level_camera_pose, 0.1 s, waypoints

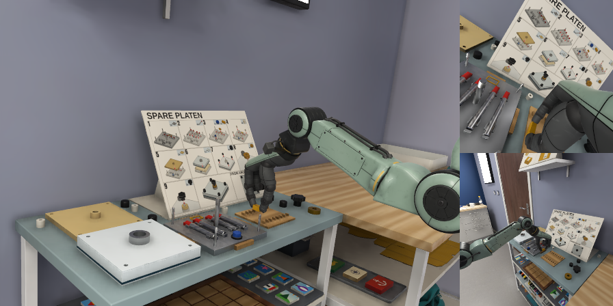R 102 316 975, 1 100 1, -56 0 83, 11, tips 19 34 148, 21 73 150, 8 54 75, -14 51 67. Base. Camera 377, 2 19 98, 100 -9 0
R526579494501600501444500583011t500500500i500500500m500500500r500500500 B500500500

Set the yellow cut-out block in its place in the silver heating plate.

R523579493500600500435500576000t502516496i502485495r500499500
